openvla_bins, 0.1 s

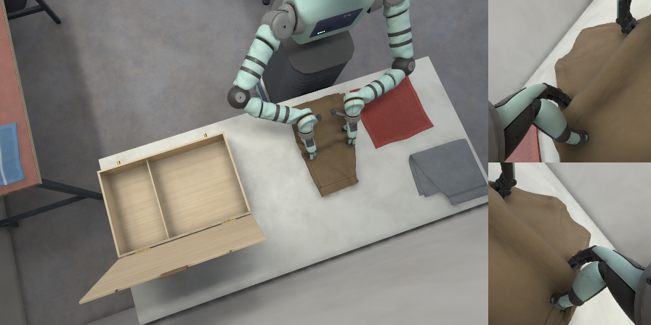R 292 -56 1473, -1 21 98, 33 92 -20, 53, tips 12 5 104, 18 71 105, 4 71 105. L 469 -119 1488, -1 20 98, -29 -94 19, 53, tips 12 -6 104, 17 -71 105, 3 -71 105. Base. Camera 2243, 1 -20 -98

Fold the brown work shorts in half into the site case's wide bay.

128 128 128 128 128 128 146 128 128 128 128 128 128 128 130 127 128 128 128 128 128 128 124 129 123 127 128 131 127 128 128 127 128 128 128
